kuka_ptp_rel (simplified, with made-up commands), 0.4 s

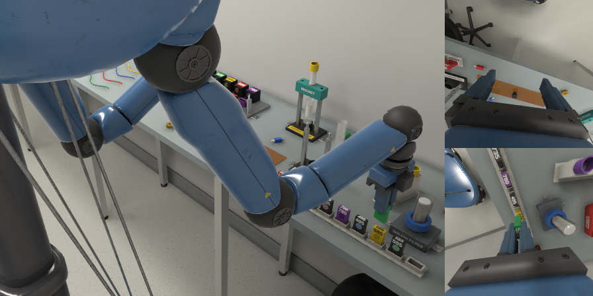R joints 26 21 90 1 -108 83, 521 -424 134, 6 -2 -100, 95 -32 6, 11. L joints -13 11 108 0 -110 13, 504 118 152, 15 -4 -99, 0 100 -4, 94. Torso joints 788. Base. Camera -329 -596 824, 66 49 -56, 60 -80 0

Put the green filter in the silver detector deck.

R: PTP_REL {A1 -11.00, A2 -4.40, A3 9.43, A4 -0.61, A5 -2.25, A6 18.48}
R: GRIP(0.0)
L: PTP_REL {A1 0.07, A2 0.06, A3 -0.14, A4 0.04, A5 0.05, A6 -0.05}
